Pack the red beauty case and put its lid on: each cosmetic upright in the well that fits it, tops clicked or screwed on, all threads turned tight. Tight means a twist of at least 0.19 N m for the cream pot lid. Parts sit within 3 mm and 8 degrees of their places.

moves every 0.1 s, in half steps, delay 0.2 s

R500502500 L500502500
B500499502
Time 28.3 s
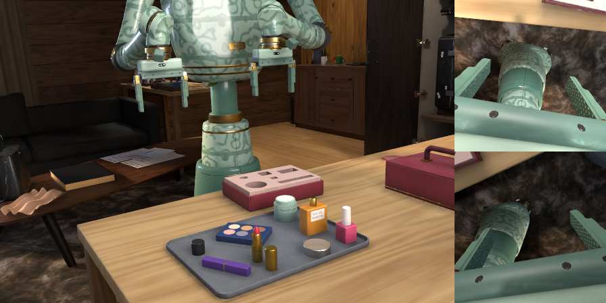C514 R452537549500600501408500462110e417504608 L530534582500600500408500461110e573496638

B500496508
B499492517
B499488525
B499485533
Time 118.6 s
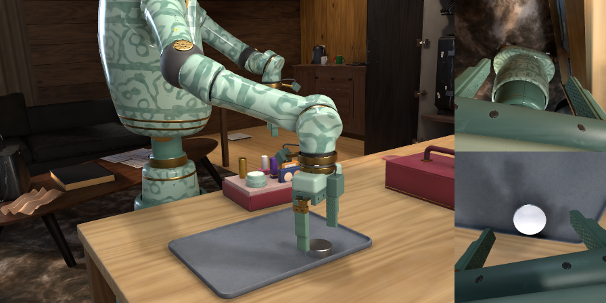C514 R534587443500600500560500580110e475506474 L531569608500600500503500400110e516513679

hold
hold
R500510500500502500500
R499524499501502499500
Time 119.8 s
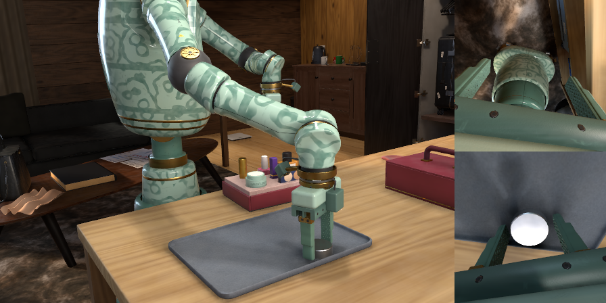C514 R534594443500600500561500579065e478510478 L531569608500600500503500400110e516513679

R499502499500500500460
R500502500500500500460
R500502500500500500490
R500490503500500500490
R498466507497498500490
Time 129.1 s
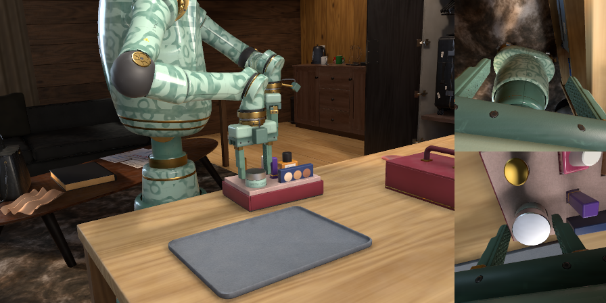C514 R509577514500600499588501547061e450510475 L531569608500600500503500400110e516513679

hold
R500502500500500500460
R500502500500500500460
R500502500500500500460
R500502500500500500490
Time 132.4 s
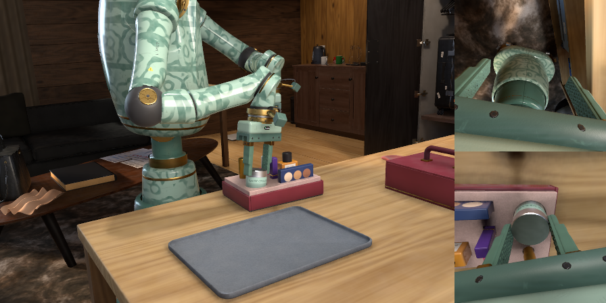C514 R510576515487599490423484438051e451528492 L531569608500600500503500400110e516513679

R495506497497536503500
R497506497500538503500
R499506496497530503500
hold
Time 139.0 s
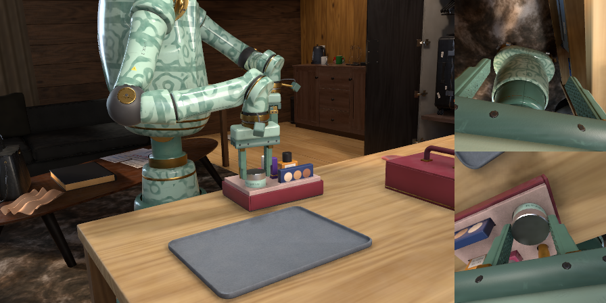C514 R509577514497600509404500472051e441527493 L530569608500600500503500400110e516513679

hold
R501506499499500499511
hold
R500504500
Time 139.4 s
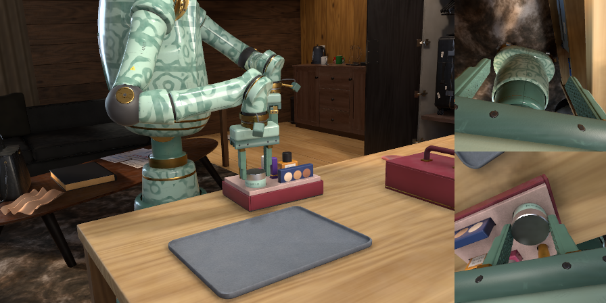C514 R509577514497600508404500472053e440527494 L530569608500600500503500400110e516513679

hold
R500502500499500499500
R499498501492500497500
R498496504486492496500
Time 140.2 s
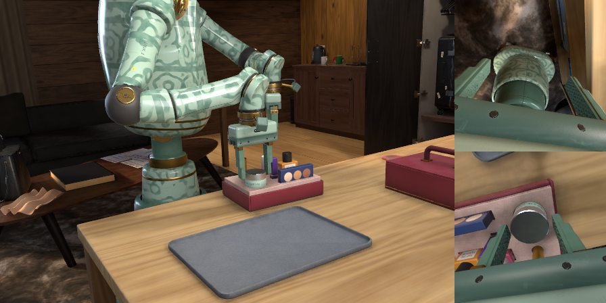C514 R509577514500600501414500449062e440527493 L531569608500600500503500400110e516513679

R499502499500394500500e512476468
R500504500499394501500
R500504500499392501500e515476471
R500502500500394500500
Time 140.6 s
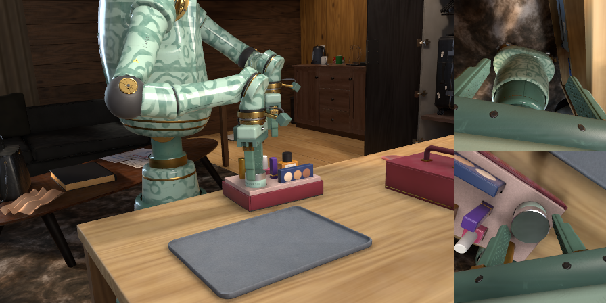C514 R509577514500600500477500403062e442522487 L530569608500600500503500400110e516513679

R499502501500394500500e512474474
R501498499500398500500
R507474493499434501500
R517452483499470501500e529462466
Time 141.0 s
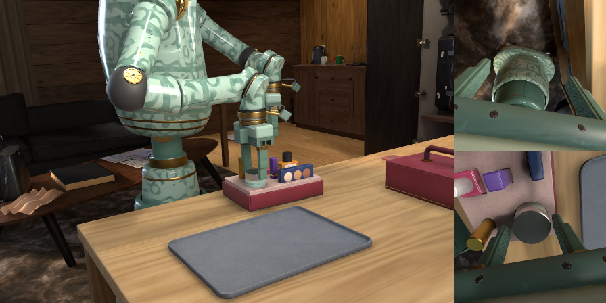C514 R509577514499600500555500416062e445517482 L531569608500600500503500400110e516513679

R538456464497478503500e541468471
R557470447494472505500e557474477
R568478438493468507500e561480484
R568482435491466505500e556486491
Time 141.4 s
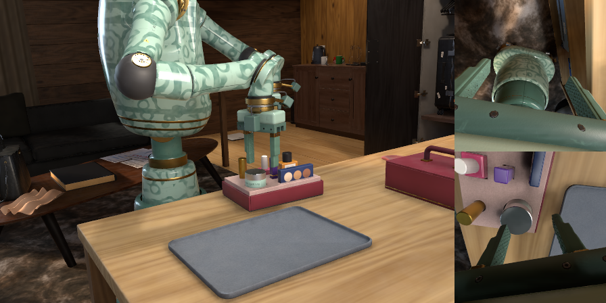C514 R515568509498600498577500436062e451511476 L530569608500600500503500400110e516513679

R568484435493466504500e553492496
R569484436491468502500e551496500
R569484436491468502500e551500506
R569484436491466502500
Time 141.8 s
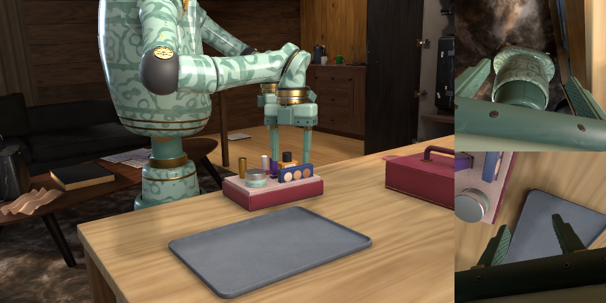C514 R530564494495600492591501458062e464509474 L530569608500600500503500400110e516513679

R569484436490466501500
R569484436489466499500
R571484435489466499500
R571484435489466499500
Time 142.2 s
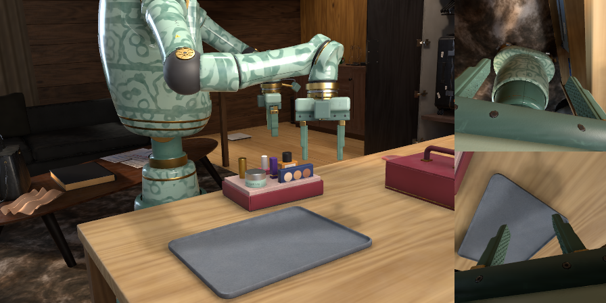C514 R546560481496599485599501483062e476510477 L531569608500600500503500400110e516513679

R570484438490466498500
R570488438490466498500
R560502444490470498500
R549514456492476497500
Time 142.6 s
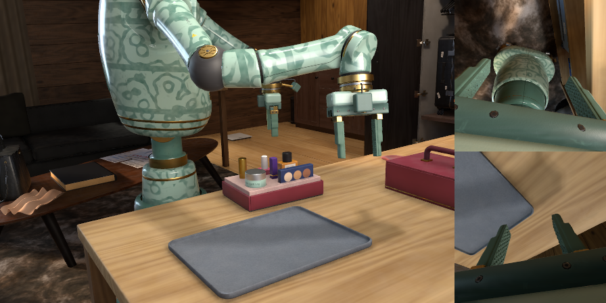C514 R562556467501598478600501509062e488509481 L531569608500600500503500400110e516513679

R527514476493486495500
hold
hold
R500502500
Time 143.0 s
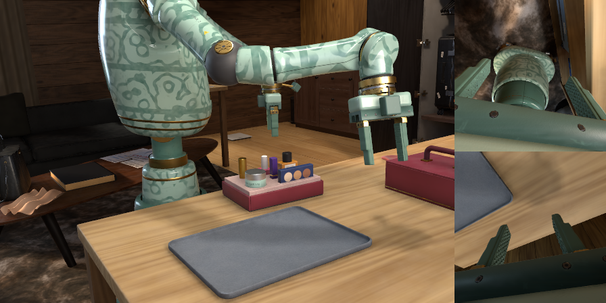C514 R571557459505597475597501524062e496507485 L531569608500600500503500400110e516513679

hold
B503501504
B507504510
B511508516
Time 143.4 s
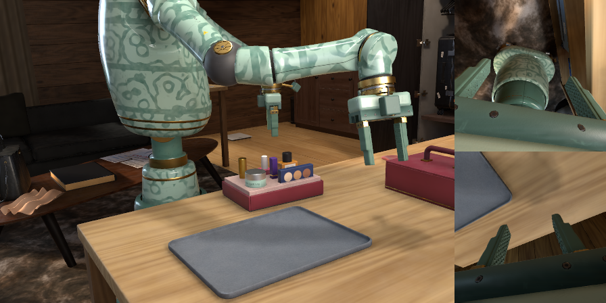C514 R571557459506596474597501524062e496507484 L531569608500600500503500400110e516513679

B516510522
B520512527
B522514530
B524516533
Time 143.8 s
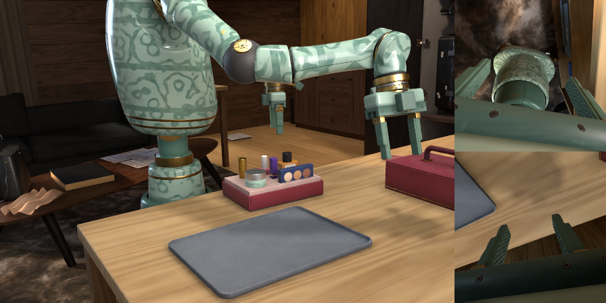C514 R584557470508596474596500529062e506507490 L536569617500600500509500400110e517513685

B525516534
B524516533
B522515531
B520513528
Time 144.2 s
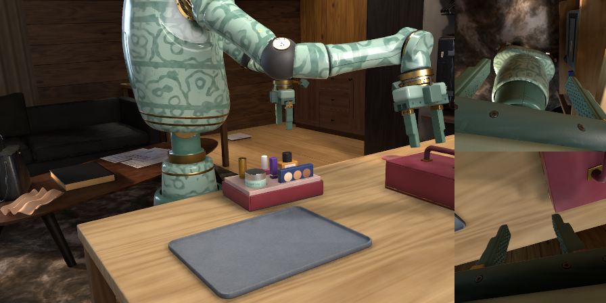C514 R607557492510596475592501539062e526507504 L544569633500600500519500402110e519513699

B517510523
B513508517
B508505510
hold
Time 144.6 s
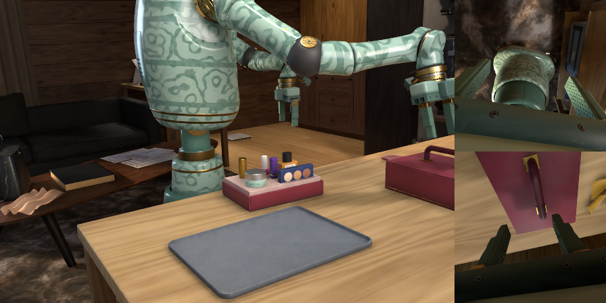C514 R623557511512596476589501546062e543507517 L549569647500600500526500404110e518513711

hold
hold
hold
hold
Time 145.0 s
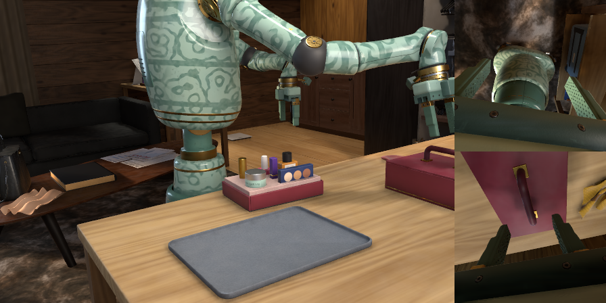C514 R625557514512596476588501547062e546507520 L549569648500600500527500404110e518513714

hold
R499508499500500500482
R499534499
R500562500503500500500
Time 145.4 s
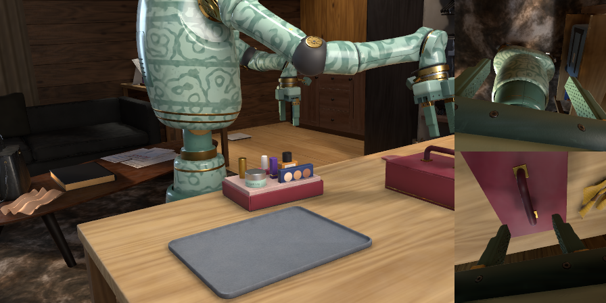C514 R625557514512596476588501547062e546507520 L550569649500600500527500404110e518513714

R500566500
R500554500
R500532500
hold
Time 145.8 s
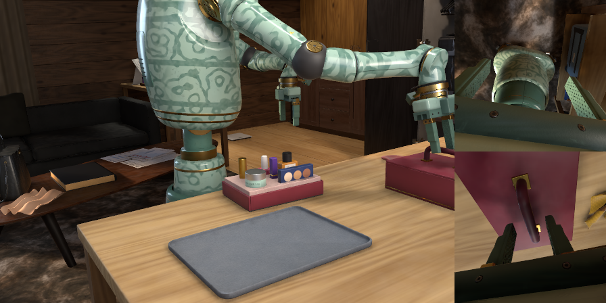C514 R625569514512597477588500547044e546510523 L550569649500600500527500404110e518513714

hold
hold
R501502499499500499460
R501502499500500500460
R500502500500500500473
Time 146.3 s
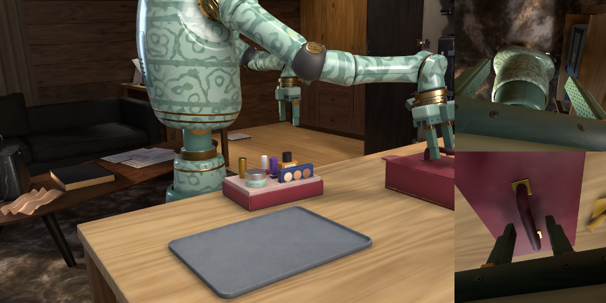C514 R625572514512597477588500547044e546511524 L550569649500600500527500404110e518513714

hold
R500496500
R500472500
R499442499
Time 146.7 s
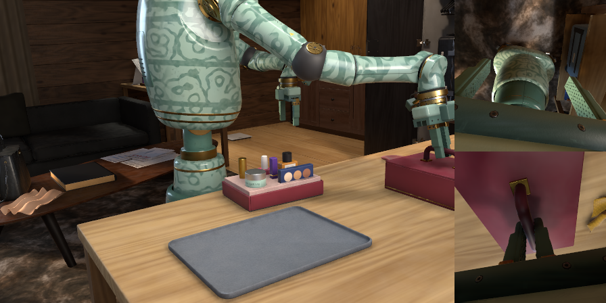C514 R625572514512597477588500547013e546511524 L550569649500600500527500404110e518513714

R497416500
R497400503500498500500
R488404516500486500500
R475422530500474500500
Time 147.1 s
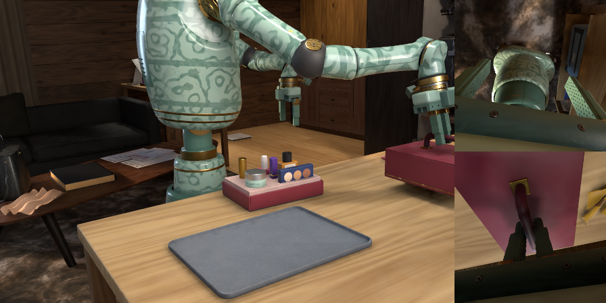C514 R625561514512597477588500547013e546508520 L550569648500600500527500404110e518513714

R468450539500468500500
R465474545500464500500
R463488546500462500500
R463494546500462500500
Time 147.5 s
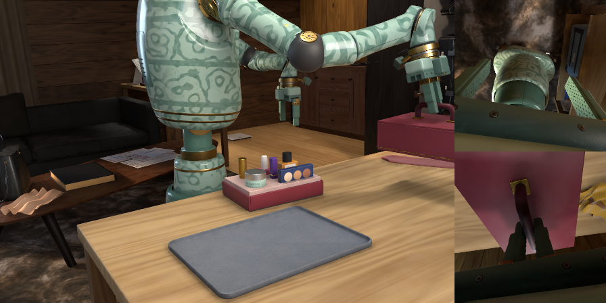C514 R621545518516596479581500558013e542504514 L550569649500600500527500404110e518513714

R463494546500462500500
R463492549501462501500e481498485
R462492547500464503500
R463494546499464501500
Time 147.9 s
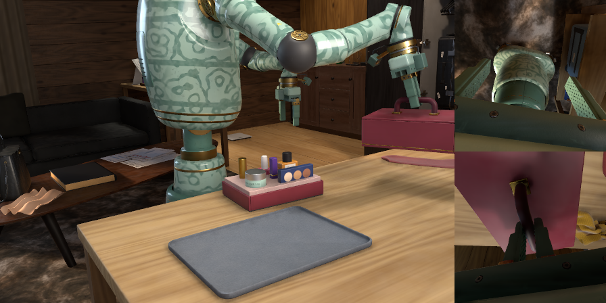C514 R612542530522596485558499581013e536504508 L550569648500600500527500404110e518513714

R463494546500462500500
R462494547500462500500
R460494549500462500500
R462494547500462500500e490498495
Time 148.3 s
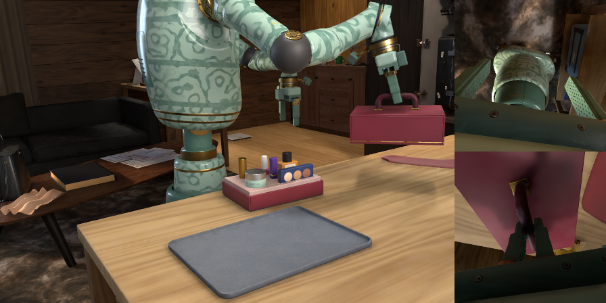C514 R604540540525597491534500594013e532504506 L550569649500600500527500404110e519513714

R463494546500464500500
R463494546500464500500
R462494547501462501500
R462494547501464501500
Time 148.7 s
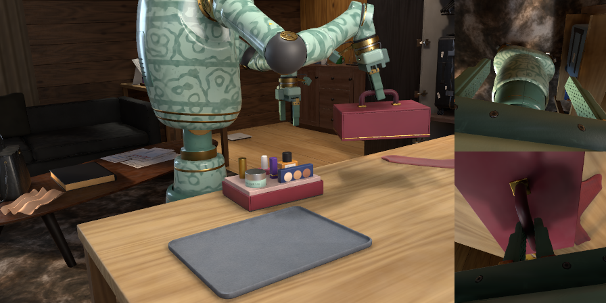C514 R596538550526596499505500600013e529504505 L550569649500600500527500404110e518513714

R462494547500464500500e501502501
R462494544500462500500
R460494546500462500500
R462496547500464500500
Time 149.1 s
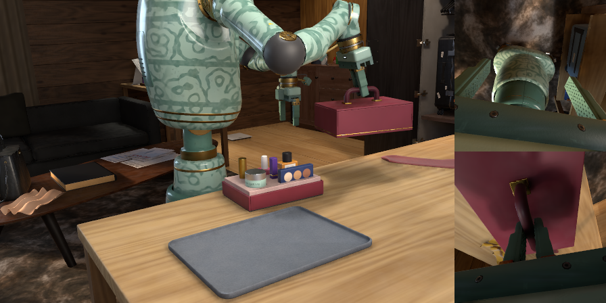C514 R588537560525597506477500597013e528505505 L550569649500600500527500404110e518513714

R462496547500464500500
R462498544500464500500e512508511
R465508539500468500500e505518514
R472520532500474500500e499520514
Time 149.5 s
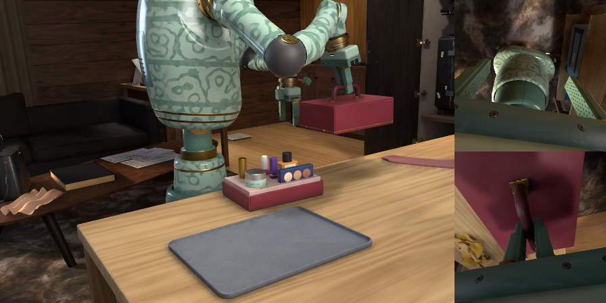C514 R579535571523597513450500587013e529506506 L550569649500600500527500404110e518513714

R483516517500486500500
R494506505
hold
hold
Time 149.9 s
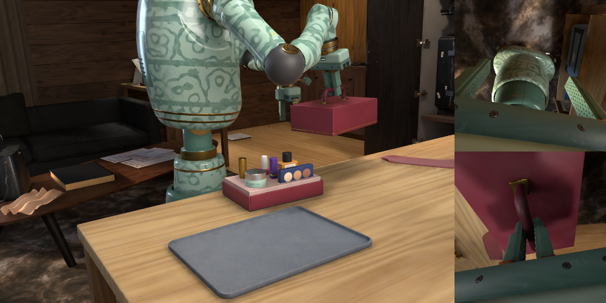C514 R573538577520597517434500575013e529511509 L550569649500600500527500404110e518513714

hold
B495498495
B485494486
B475489477
B467486469
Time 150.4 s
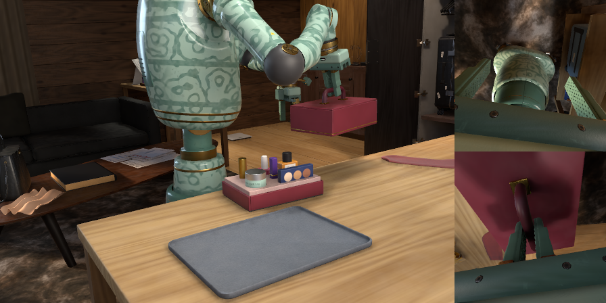C514 R573538577519597517435500576013e528511508 L549569648500600500527500404110e518513713

B460484462
B457483459
B454482457
B456482459
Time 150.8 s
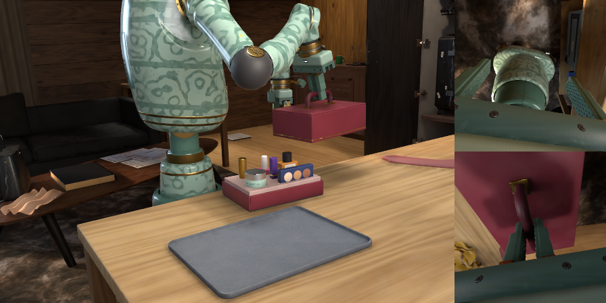C514 R556538558521597515442500582013e505511494 L539569631500600500518500402110e515513699

B461484464
B467487469
B477490478
B486494487
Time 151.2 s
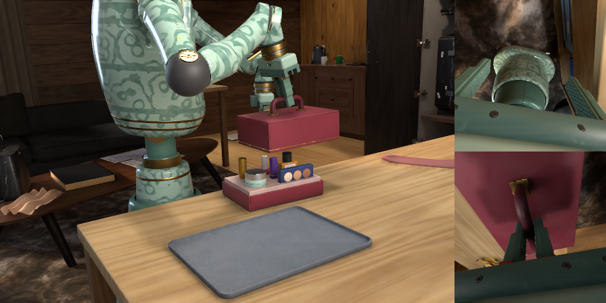C514 R531538535523596513453500588013e473511479 L523569610500600500506500400110e507513680

hold
hold
hold
hold
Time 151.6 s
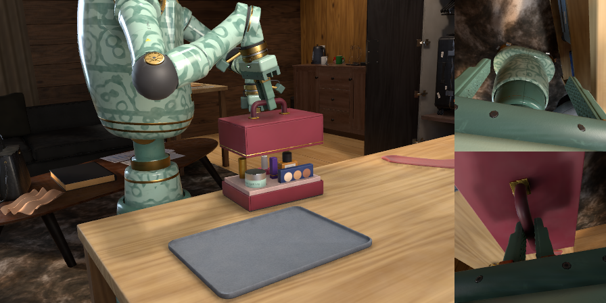C514 R521538528524596512457500590013e461511474 L517569603500600500501500400110e504513674

hold
R499526499
R500554497
R499568499
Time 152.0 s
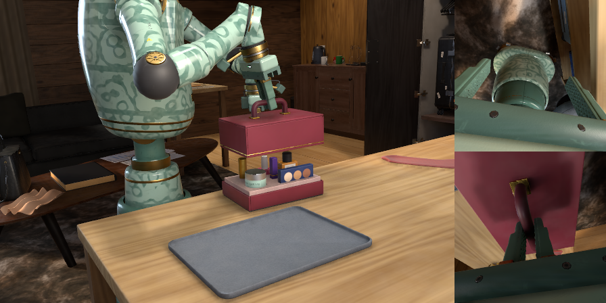C514 R521538528523597511457500590013e461511474 L517569603500600500501500400110e504513674

R499570499e470540529
R499562499e473534527
R497548500e482522519
R497526500e493508507
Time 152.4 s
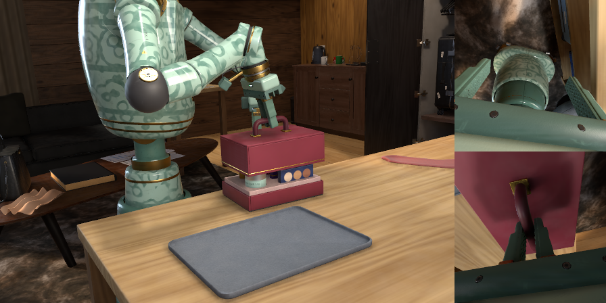C514 R522551528524597512456500590013e454520479 L517569603500600500501500400110e504513674

Re501498499
hold
R500500500
hold
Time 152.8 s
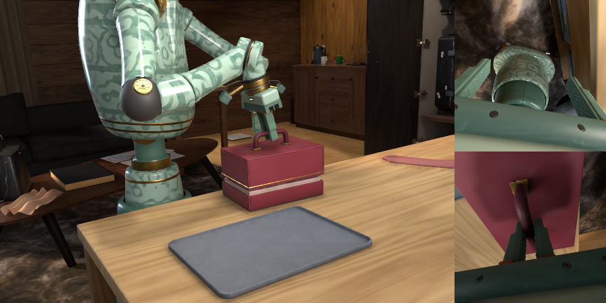C514 R522557528523597511457500590013e451523482 L517569603500600500501500400110e504513674

R499504501
R500508503
R500510503
R500512500
R499514499
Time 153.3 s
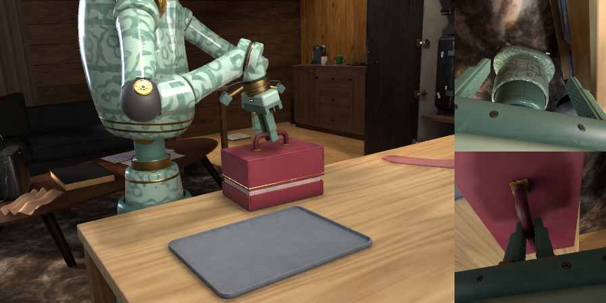C514 R522558528523597511457500590013e451524483 L517569603500600500501500400110e504513674

R497516500
R499514499
R500510500
R500506500499500501500
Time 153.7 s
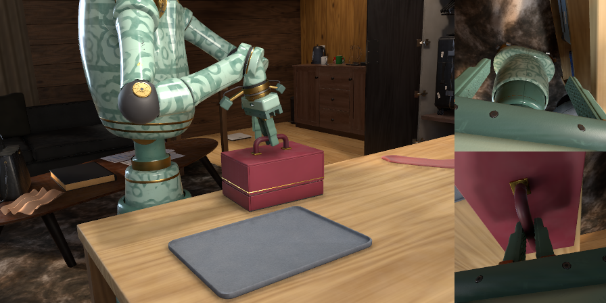C514 R522561528523597511457500590013e450525484 L517569603500600500501500400110e504513674

hold
hold
R500508500500500500540
R500508500500500500540
R500506500499500501539
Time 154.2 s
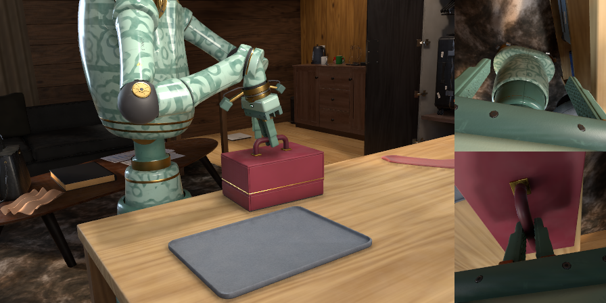C514 R522561528524597511456500590013e449525484 L517569603500600500501500400110e504513674

hold
R499502501500500500500
hold
R500498500
R500478500
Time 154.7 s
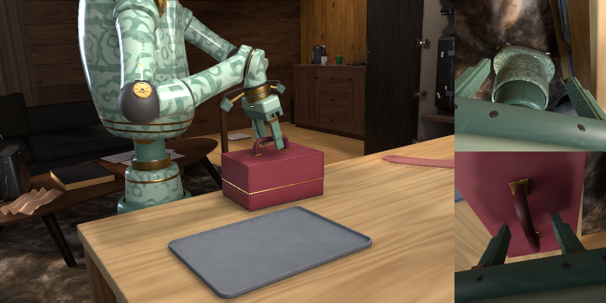C514 R522562528523597511456500590060e450525484 L517569603500600500501500400110e504513674

R497454500e521478481
R497438500
R500434500
R500442500
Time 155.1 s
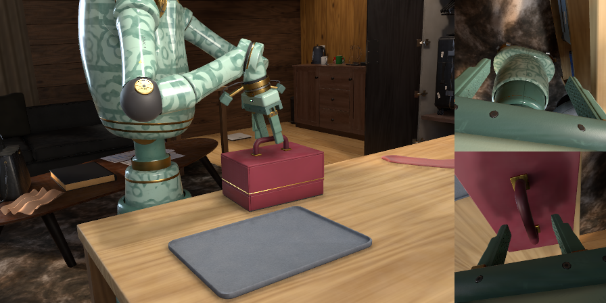C514 R522557528523597511456500590060e452523482 L517569603500600500501500400110e504513674

R499454499
R499474499
hold
hold
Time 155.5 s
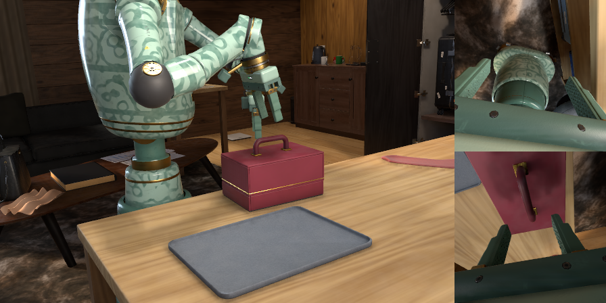C514 R522544528523597511456501590060e458515476 L517569603500600500501500400110e504513674

hold
hold
hold
hold
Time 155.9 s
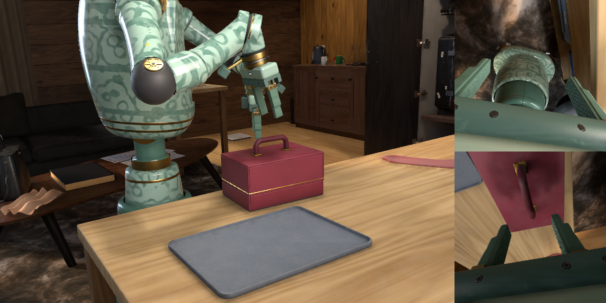C514 R522542528523597511456500590060e459514476 L517569603500600500501500400110e504513674

hold
hold
hold
hold
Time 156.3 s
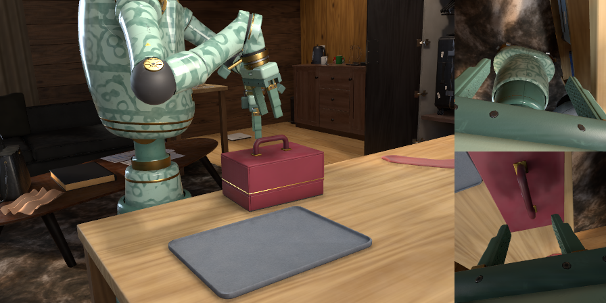C514 R522542528523597511456500590060e459514476 L517569603500600500501500400110e504513674

done
